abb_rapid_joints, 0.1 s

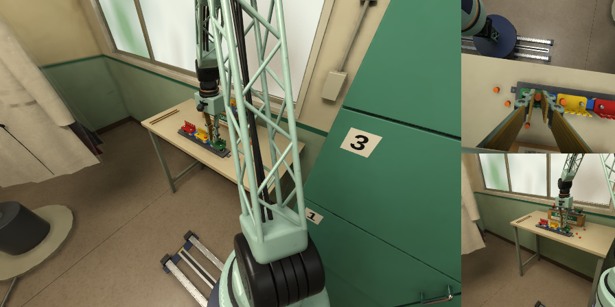R joints 36 30 116 0 36 -126, 562 -388 97, -2 1 -100, 100 0 -2, 17. Torso joints 80. Base. Camera 31 144 665, 45 -58 -68, -79 -61 0
MoveAbsJ [36.0,30.0,115.7,-0.1,35.6,-125.7], vmax, fine, tool0;
g_MoveTo 17.4;
Set_torso [79.9];
Set_base [0.0,0.0,0.0];

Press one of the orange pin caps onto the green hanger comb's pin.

MoveAbsJ [35.9,31.2,114.2,0.1,34.5,-125.8], vmax, fine, tool0;
g_MoveTo 8.7;
